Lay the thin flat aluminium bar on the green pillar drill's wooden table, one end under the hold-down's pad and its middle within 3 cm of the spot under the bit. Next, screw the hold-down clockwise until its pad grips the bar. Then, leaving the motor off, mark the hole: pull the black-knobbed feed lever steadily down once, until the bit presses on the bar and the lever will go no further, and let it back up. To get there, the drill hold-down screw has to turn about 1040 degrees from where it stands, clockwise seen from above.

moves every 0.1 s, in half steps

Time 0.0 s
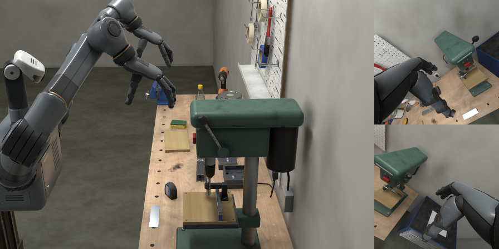C523 R472616563500600501600500500096t517487622i529606624m506607625r482607621e405616498 L468620666499600500400499499096t517513622i529394623m506393625r482393621e391627715

hold
Lm500502500
Lm500519499r501511502
Lm500544486r504542495
R500500500 Li500501500m500556464r505564468
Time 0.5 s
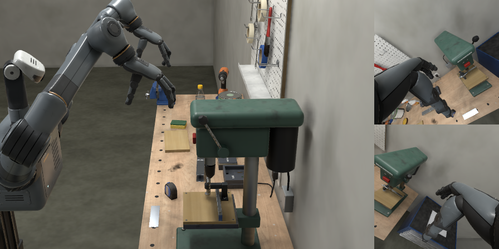C523 R472616563500600501600500500096t517487622i529606624m506607625r482607621e405616498 L468619666499600500400499499093t517513622i529394623m506413623r483407623e391627715

Lm500544457r504554450
Lm500521467r501527455
hold
Lm500502493r500501492
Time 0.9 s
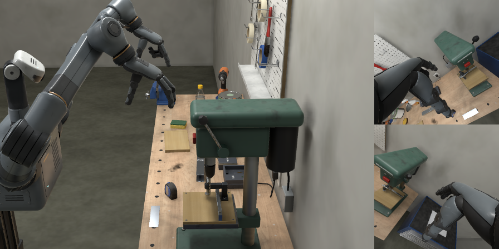C523 R472616563500600501600500500096t517487622i529606624m506607625r482607621e405616498 L468620666499600500400499499071t517513622i529395624m506456579r487461572e391627715

Li500501501m500500495r500499494
L499508503t500494502i499511502
L498522507t500489502i498517500r500499497
L499544515t500488502i499514499
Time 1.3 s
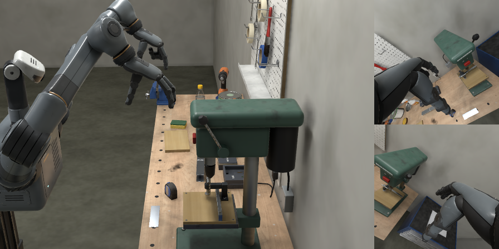C523 R472616563500600501600500500096t517487622i529606624m506607625r482607621e405616498 L467622666499600500400499499061t517508623i528405625m506456575r487460567e390628716

L500566523500498500500t500489500i499510493
L500584530t500490495i500510487
L501594532500498500500t500491491i500509486
L500598534500496500500t500489485i500503493
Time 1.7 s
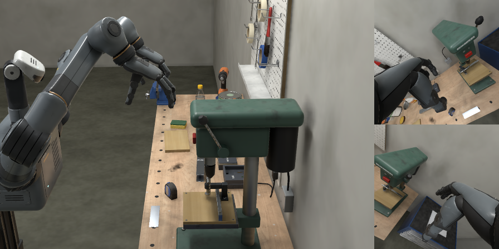C523 R472616563500600501600500500096t517487622i529606624m506607625r482607621e405616498 L468639672499600500400499498039t517493620i527421613m506456575r487460567e381635721

L500600534t500492491i500499500
L501598532500498500500t500493500i499506498m500500499r500500499
L501598532t500500499i500502497m500501500r500501500
L499598532500498500500t500498499i500503500m500501500r500500499
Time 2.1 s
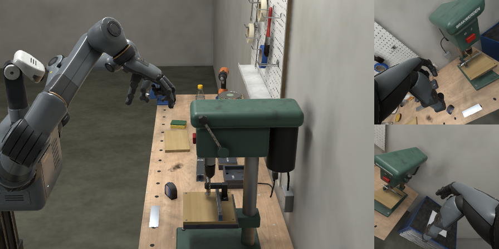C523 R472616563500600501600500500096t517487622i529606624m506607625r482607621e405616498 L467664681499600500400499496029t517485613i527424609m506456574r487460566e369641723

L499598532500496500500t501491493i500506497m500500498r500500498e458524503
L499598532t500500496i500498500m500499500r500500501
L499598530499498498500r500500501
L496580525
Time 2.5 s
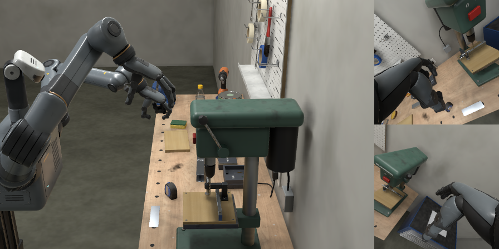C523 R472616563500600501600500500096t517487622i529606624m506607625r482607621e405616498 L467683687499600500400499494026t518483608i527424609m506456574r487460566e360645722

L497548514500498500500i500498500m500500501
L498526511e495520504
L499524509500498500500e502548510
L500524504e503554509
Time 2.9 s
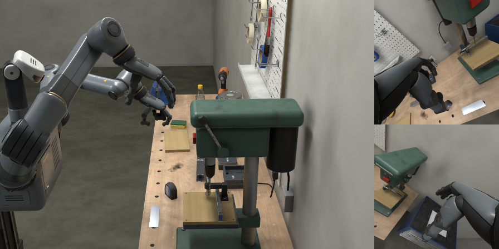C523 R472616563500600501600500500096t517487622i529606624m506607625r482607621e405616498 L466692689499600500400499493030t517485608i527422609m506456575r487460567e358650723

L500526504e502542506
L498526507e497530503
L496526508e496522500
L493546511502498499500e491528499
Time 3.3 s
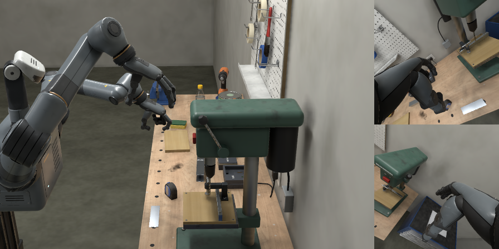C523 R472616563500600501600500500096t517487622i529606624m506607625r482607621e405616498 L466699691499600500400499493030t517485608i527422609m506456575r487460567e358657724

L492576518502496499500e484526497
L491594521e478496498
L488604524500498500500e484470497
L485604523500496500500e499458498
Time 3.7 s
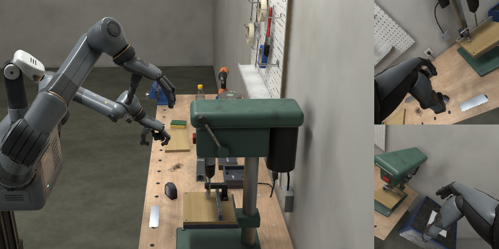C523 R472616563500600501600500500096t517487622i529606624m506607625r482607621e405616498 L464720696499600501400499490030t517485608i527422609m506456575r487460567e355657723

L484602521499496498500e513460500
L483600517499496498500e526466501
L482600515500496500500e541470506
L481600513500496500500e552478508
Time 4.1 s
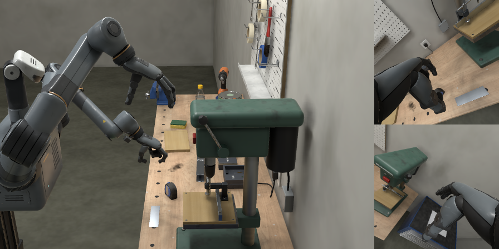C523 R472616563500600501600500500096t517487622i529606624m506607625r482607621e405616498 L460740699500600501401500487030t517485608i527422609m506456575r487460567e361649724

L478600515e562488505
L474602512500496500500e569498506
L474600510e572510505
L473596508497496499500e570522504
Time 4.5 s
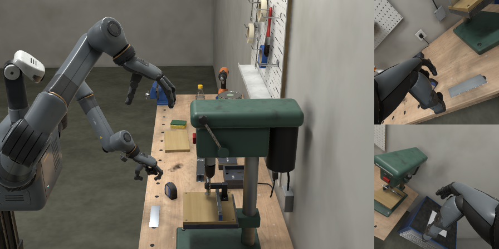C523 R472616563500600501600500500096t517487622i529606624m506607625r482607621e405616498 L454765702499600501401500485030t517485608i527422609m506456575r487460567e376649725

L474588505497496499500e557532504
L479570501497496499500e537540503
L485548499e520530503
L492524501500498500500e507520502
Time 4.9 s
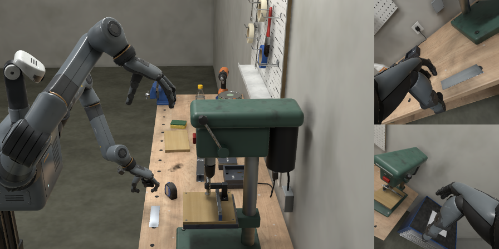C523 R472616563500600501600500500096t517487622i529606624m506607625r482607621e405616498 L450778703500600500402500483030t517485608i527422609m506456575r487460567e385656726

L496508501e503504501
hold
hold
L501500497
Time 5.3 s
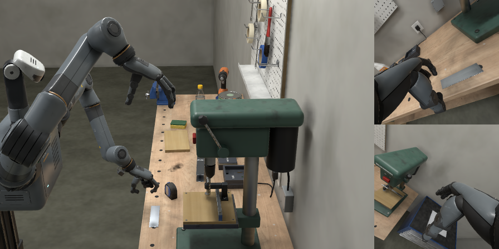C523 R472616563500600501600500500096t517487622i529606624m506607625r482607621e405616498 L449779703500600500402500482030t517485608i527422609m506456575r487460567e386657726

L508510493
L514524486e521526499
L523542475
L532554467
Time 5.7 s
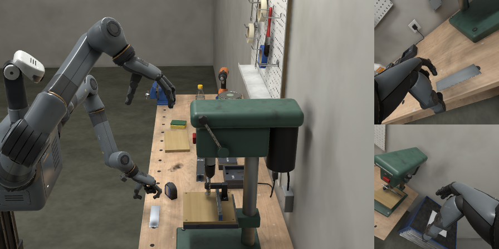C523 R472616563500600501600500500096t517487622i529606624m506607625r482607621e405616498 L453786699500600500402500482030t517485608i527422609m506456575r487460567e390662726

L536556465
L531554469
L519542476
L510530486
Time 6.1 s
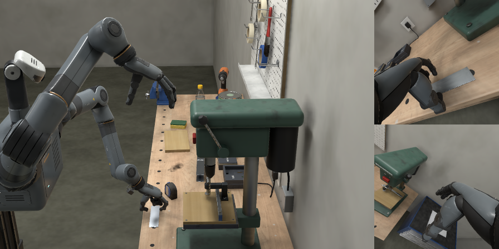C523 R472616563500600501600500500096t517487622i529606624m506607625r482607621e405616498 L459796693500600500402500482030t517485608i527422609m506456575r487460567e401673723

L506524493
L503524497
L501522497
L499520498
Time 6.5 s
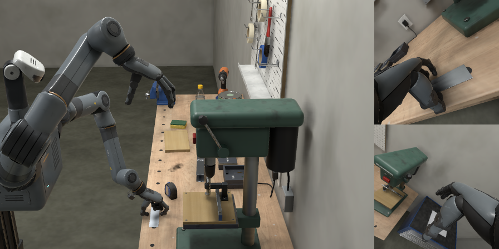C523 R472616563500600501600500500096t517487622i529606624m506607625r482607621e405616498 L460802692500600500402500482030t517485608i527422609m506456575r487460567e403678721

L500512500
hold
hold
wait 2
L500504500t500497500i500503500
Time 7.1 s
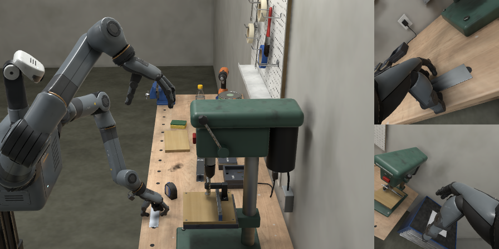C523 R472616563500600501600500500096t517487622i529606624m506607625r482607621e405616498 L460802692500600500402500482030t517485608i527422609m506456575r487460567e403679721

Lt500495500i499505500
hold
Lt500496500i499505500
Lt500497500i499505500
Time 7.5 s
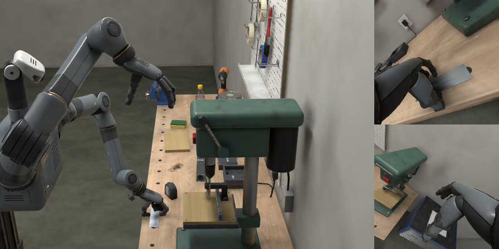C523 R472616563500600501600500500096t517487622i529606624m506607625r482607621e405616498 L460802692500600500402500482023t517481607i526427609m506456575r487460567e403679721

Lt500497500
Li499504500
Lt500501500i500501500
Lt501498499i500503499m500500498r500500498
Lm500500497r500500497
L498502501t501496499i500504499
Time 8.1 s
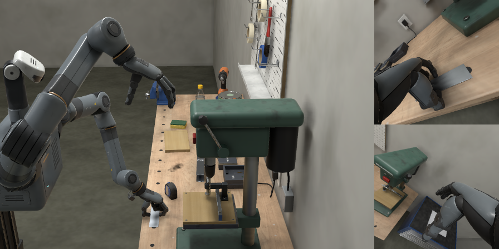C523 R472616563500600501600500500096t517487622i529606624m506607625r482607621e405616498 L460802692500600500402500482020t517480607i526429608m506456573r487460564e403679721

L498494501t500497500m500500497r500500497
L500486500
L500478500m500500497r500499498e503482501
L500474500t500495499i499506499m500500497r500499498
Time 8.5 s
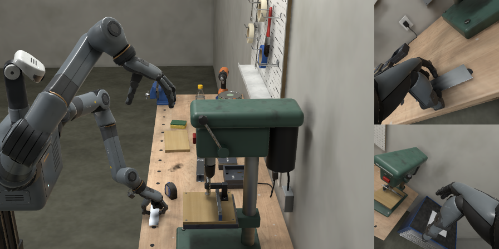C523 R472616563500600501600500500096t517487622i529606624m506607625r482607621e405616498 L460799692500600500402500482020t517479608i526430609m506456570r487459562e403676721

L500466500
L500454500t501494498i500507498m500500497r500499498
L502434493t501492498i499508497m500500497r500499498
L504420482500502500500
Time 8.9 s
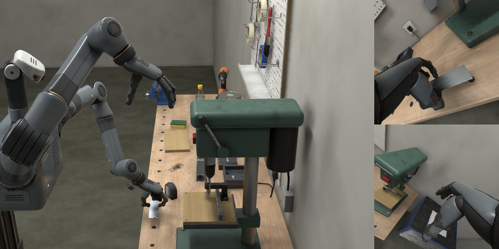C523 R472616563500600501600500500096t517487622i529606624m506607625r482607621e405616498 L461787691500600500402500482020t517479608i526430610m506456566r487458559e399669723

L508418465t501491497i499509496m500500498r500499497
L513422450
L517424442e501462497
L518426440m500499499
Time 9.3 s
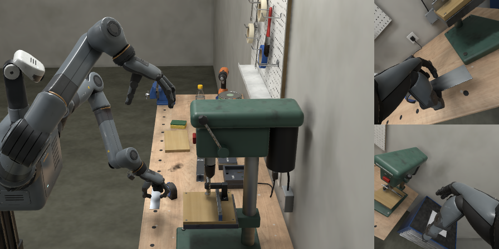C523 R472616563500600501600500500096t517487622i529606624m506607625r482607621e405616498 L463772682500600500401500483020t517479608i526430610m506456565r486457557e397659724

L517428442
L514428441
L514428441
L517428442
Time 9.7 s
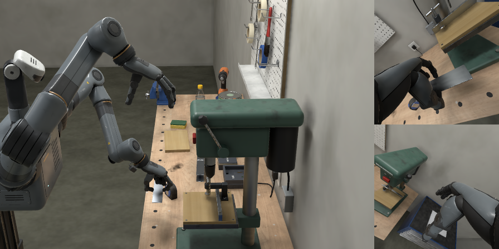C523 R472616563500600501600500500096t517487622i529606624m506607625r482607621e405616498 L468754667500600500401500483020t517479608i526430610m506455564r486457557e398654723

L517428442
L516428441e524476485
L515436448
L513444455
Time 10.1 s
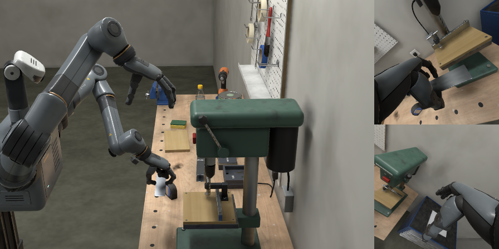C523 R472616563500600501600500500096t517487622i529606624m506607625r482607621e405616498 L471739655500600500401500483020t517479608i526430610m506455564r486457557e402650720

L507460467
L504476482
L504488492
hold
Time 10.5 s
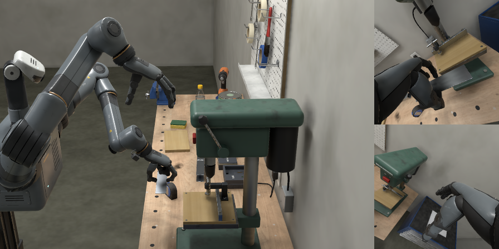C523 R472616563500600501600500500096t517487622i529606624m506607625r482607621e405616498 L472734652500600500402500483020t517479608i526430610m506455564r486457557e405648718

L500500500
hold
L501500497
L512504491
L527508481
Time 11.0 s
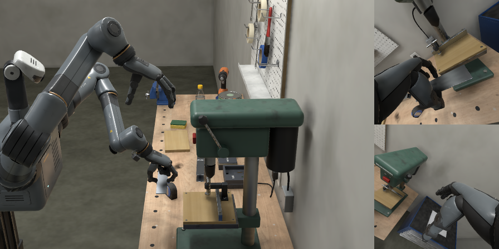C523 R472616563500600501600500500096t517487622i529606624m506607625r482607621e405616498 L473735651500600500401500483020t517479608i526430610m506455564r486457557e407648718

L546516468
L561522458e568508460
L567526451e573510449
L569524451
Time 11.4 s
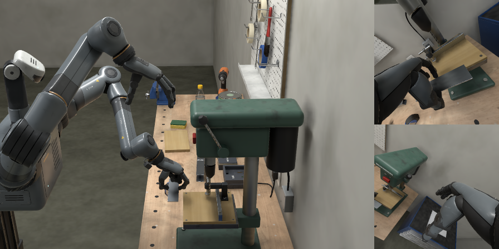C523 R472616563500600501600500500096t517487622i529606624m506607625r482607621e405616498 L486739643499600500401499483020t517479608i526430610m506455564r486457557e421650709

L564522453
L554518461
L539516473
L523516483
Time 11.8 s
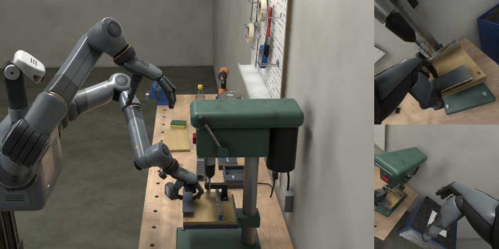C523 R472616563500600501600500500096t517487622i529606624m506607625r482607621e405616498 L498744634499600500401499483020t517479608i526430610m506455564r486457557e431654700

L514516491
L509518497
L506518498e507506491
L504518499t501494498i500507497
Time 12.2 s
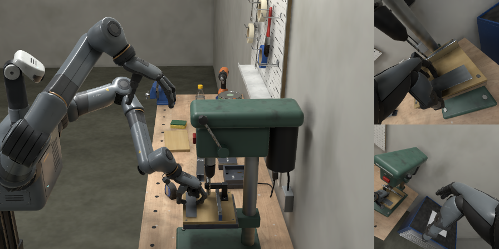C523 R472616563500600501600500500096t517487622i529606624m506607625r482607621e405616498 L500748633500600500401500483020t517479608i526430610m506455564r486457557e434657697

L502510499t500498499i500503499
Lt500501500i500499500
Lt500502500
Lt500503500i500498500
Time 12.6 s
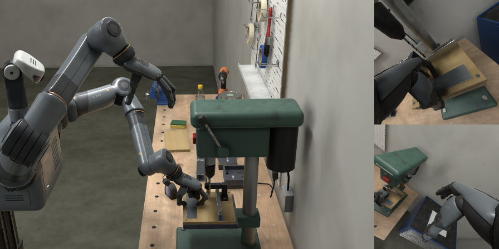C523 R472616563500600501600500500096t517487622i529606624m506607625r482607621e405616498 L501749633500600500401500483021t517480608i526429609m506455564r486457557e434658697

L501502502t500503500i500497500
Lt500506501i501492500m500500502r500501501
Lt500506501i501492500m500501505r500501505
Lt501506501i501492500m500502507
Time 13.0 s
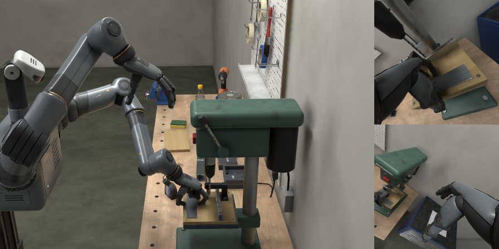C523 R472616563500600501600500500096t517487622i529606624m506607625r482607621e405616498 L501749633500600500401500483029t517485608i527423609m506455566r487458558e434658697

Lt500504501i500497500m500501508r500501505
Li500501500r500501505
Lt500502500m500500504
Li500502500r500501503
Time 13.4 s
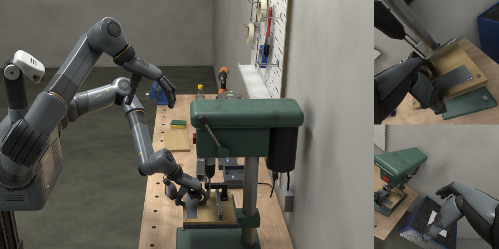C523 R472616563500600501600500500096t517487622i529606624m506607625r482607621e405616498 L501749633500600500401500483032t517487609i527421609m506456574r487459565e434657697

Lm500500501
Lt500501500r500500501
L497500499
L497486499
L496472501
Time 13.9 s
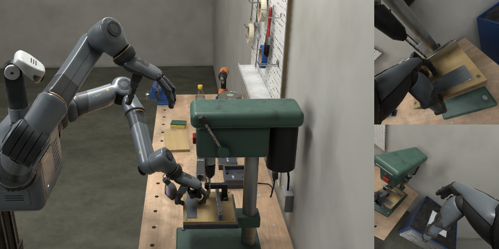C523 R472616563500600501600500500096t517487622i529606624m506607625r482607621e405616498 L501748633500600500401500483032t517488609i527422609m506456575r487460566e434657697

L486470503497504497500t500498499
L472476504493512494500
L455488510490518491500
L441498513489522489500t500499500
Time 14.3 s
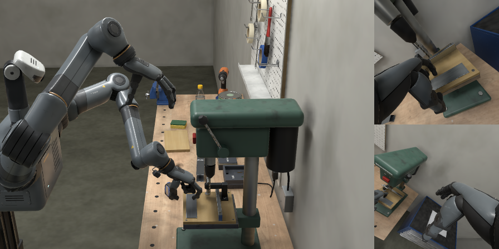C523 R472616562500600501600500500096t517487622i529606624m506607625r482607621e405616498 L495743634504600496401504491030t517485608i527422609m506456575r487460566e427655704

L437502515488524490500e443506553
L443504513488522492500e447502546
L458504507491516493500
L474502503494512496500
